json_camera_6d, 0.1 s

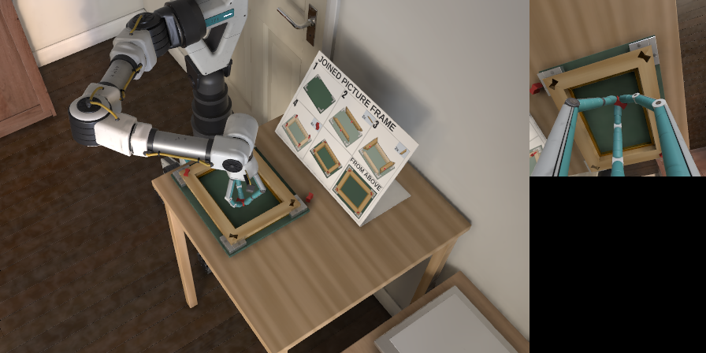R -61 68 1703, -1 59 81, -98 -18 12, 5, tips 0 -8 198, 8 5 199, -8 4 199. Base. Camera 2322, 1 -59 -81
{"arm": {"position": [-0.061, 0.068, 1.703], "rotation": [-0.216, 0.786, -0.579, -0.976, -0.179, 0.120], "gripper": 0.005, "thumb": [0.000, -0.008, 0.198], "index": [0.008, 0.005, 0.199], "middle": [-0.008, 0.004, 0.199]}, "base": [0.000, 0.000, 0.000]}

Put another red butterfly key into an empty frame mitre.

{"arm": {"position": [-0.068, 0.088, 1.663], "rotation": [-0.207, 0.786, -0.582, -0.978, -0.182, 0.102], "gripper": 0.011, "thumb": [0.000, 0.006, 0.193], "index": [-0.013, -0.007, 0.190], "middle": [0.013, -0.007, 0.190]}, "base": [0.000, 0.000, 0.000]}
